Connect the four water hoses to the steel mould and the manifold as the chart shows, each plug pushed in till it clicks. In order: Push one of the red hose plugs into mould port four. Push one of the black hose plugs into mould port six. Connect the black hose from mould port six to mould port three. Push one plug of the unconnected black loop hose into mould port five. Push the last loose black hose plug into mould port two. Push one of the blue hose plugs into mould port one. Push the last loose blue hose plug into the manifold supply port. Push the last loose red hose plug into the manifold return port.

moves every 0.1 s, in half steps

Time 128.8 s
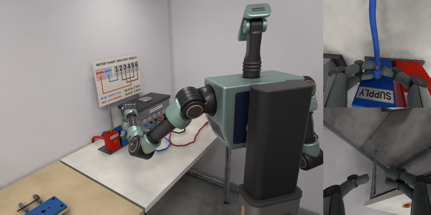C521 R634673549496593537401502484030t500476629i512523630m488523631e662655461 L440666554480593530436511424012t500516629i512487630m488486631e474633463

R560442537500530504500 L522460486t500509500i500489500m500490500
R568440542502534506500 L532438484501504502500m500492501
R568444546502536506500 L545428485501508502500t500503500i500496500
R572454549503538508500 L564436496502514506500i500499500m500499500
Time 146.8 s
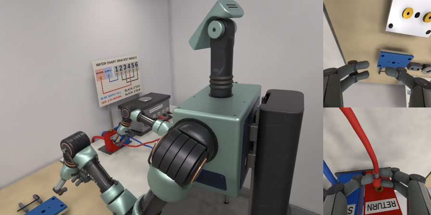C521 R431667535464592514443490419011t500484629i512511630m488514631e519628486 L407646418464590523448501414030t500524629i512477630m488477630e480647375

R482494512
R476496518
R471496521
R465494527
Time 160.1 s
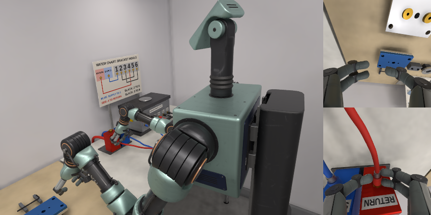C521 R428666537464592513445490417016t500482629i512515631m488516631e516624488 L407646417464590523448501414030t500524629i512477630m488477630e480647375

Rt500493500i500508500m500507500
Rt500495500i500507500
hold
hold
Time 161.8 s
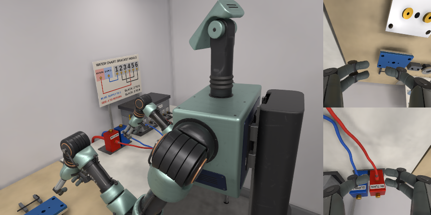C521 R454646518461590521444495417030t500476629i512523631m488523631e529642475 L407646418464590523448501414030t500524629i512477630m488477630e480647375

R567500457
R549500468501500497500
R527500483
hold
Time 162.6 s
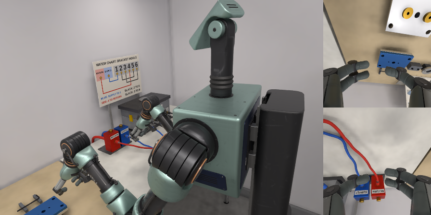C521 R463646513463590521444496417030t500476629i512523631m488523631e535647469 L407646418464590523448501414030t500524629i512477630m488477630e480647375

hold
hold
hold
hold
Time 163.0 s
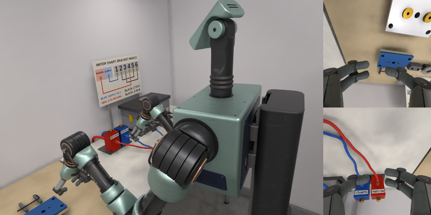C521 R463646513463590521444496417030t500476629i512523631m488523631e535647469 L407646418464590523448501414030t500524629i512477630m488477630e480647375

hold
hold
hold
hold
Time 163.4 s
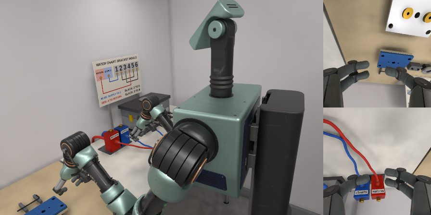C521 R463646513463590521444496417030t500476629i512523631m488523631e535647469 L407646418464590523448501414030t500524629i512477630m488477630e480647375

done
